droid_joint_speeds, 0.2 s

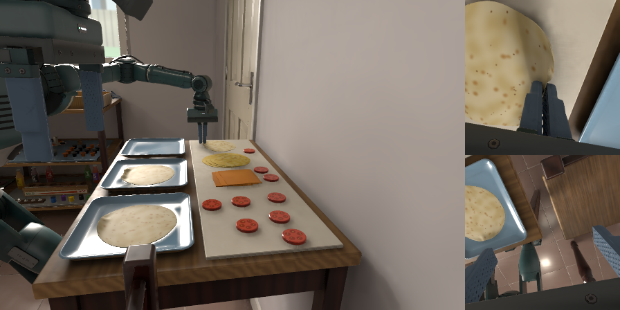R joints 134 60 -106 107 -63 105 -133, 384 -290 232, -1 0 -100, 0 -100 0, 110. L joints 107 65 -114 85 98 -82 -64, 487 428 32, 1 0 -100, -99 -14 -1, 4. Torso joints 265. Base. Camera 546 -599 310, 5 95 -31, 100 -4 3

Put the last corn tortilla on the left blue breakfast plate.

[0.00, 0.00, 0.00, 0.00, 0.00, 0.00, 0.00, 0.00, 0.37, -0.22, -0.13, -0.33, 0.24, -0.27, -0.16, 0.95, 0.002, 0.000, 0.000, 0.00]
